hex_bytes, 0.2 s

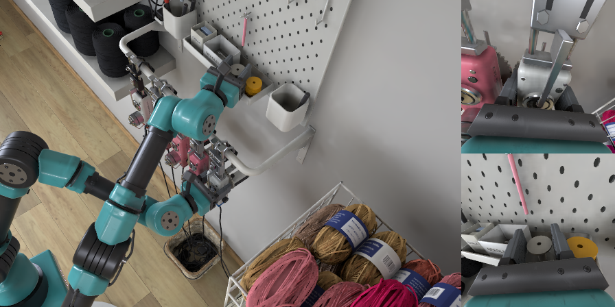R 62 770 738, 52 -6 85, 85 0 -53, 43. L 27 1042 559, 75 5 65, 66 0 -76, 56. Camera 2321, 5 85 53, 100 -6 0

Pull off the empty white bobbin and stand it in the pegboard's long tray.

7FF7F38038008008006D680080080080080080082C
